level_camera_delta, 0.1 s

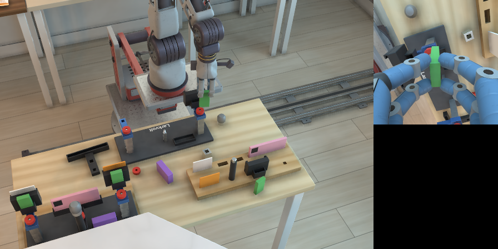R 64 1069 1130, -1 100 0, 5 0 -100, 8, tips 19 -13 146, 18 11 146, -18 12 146, -18 -12 146. Base. Camera 1311, 0 74 67, 100 0 0

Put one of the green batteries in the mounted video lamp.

R482483535501473500492t500510496i500485493m500484493r500516493 B500500500
